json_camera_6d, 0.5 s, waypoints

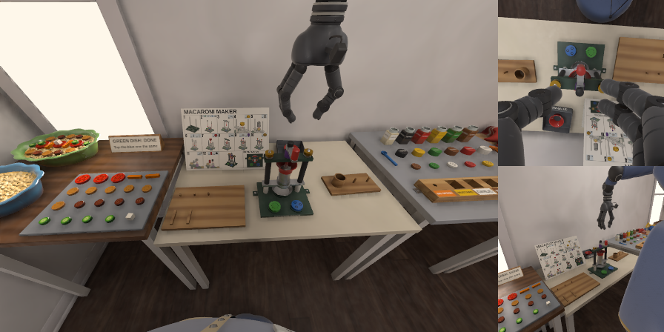R 145 -142 437, 0 73 68, -100 3 -4, 50, tips 0 -37 176, 15 35 178, -15 35 178. Head 8 42. Camera 588, 0 -74 -67
{"arm": {"position": [0.145, -0.142, 0.437], "rotation": [0.052, 0.677, -0.734, -0.999, 0.033, -0.041], "gripper": 0.050, "thumb": [0.000, -0.037, 0.176], "index": [0.015, 0.035, 0.178], "middle": [-0.015, 0.035, 0.178]}, "head": [0.139, 0.730]}

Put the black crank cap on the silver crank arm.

{"arm": {"position": [0.146, -0.140, 0.430], "rotation": [0.053, 0.669, -0.742, -0.999, 0.032, -0.043], "gripper": 0.050, "thumb": [0.000, -0.037, 0.176], "index": [0.015, 0.036, 0.178], "middle": [-0.015, 0.036, 0.178]}, "head": [0.138, 0.730]}
